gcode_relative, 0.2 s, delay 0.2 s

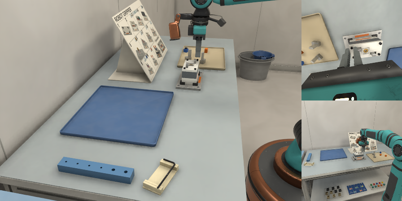R 569 123 108, 0 0 -100, -29 96 0, 12. Camera 254 1189 495, 39 -78 -48, -90 -44 -2

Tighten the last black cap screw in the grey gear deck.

G91 G1 X0.3 Y0.2 Z-0.8 A-0.3 B0.2 C23.6 S12.0
